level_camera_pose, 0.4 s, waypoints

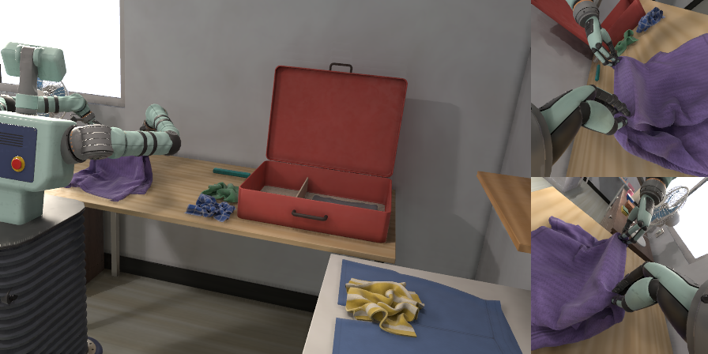R -508 597 2070, 0 100 0, -81 0 59, 0, tips 9 36 103, 16 47 105, 3 50 105. L -690 598 2119, 0 100 0, -99 0 -12, 0, tips 11 -38 102, 22 -45 104, 4 -51 106. Base. Camera 748, 2 31 95, 100 -8 0
R373649767500600500419500559000t500500500i500500500m500500500 L327649780500600500401500488000t500500500i500500500m500500500 B500500500

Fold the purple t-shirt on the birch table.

R374660772500600500422500562000t507525487i501482492m501490495 L327660784500600500401500484000t506479489i495513493m500511495
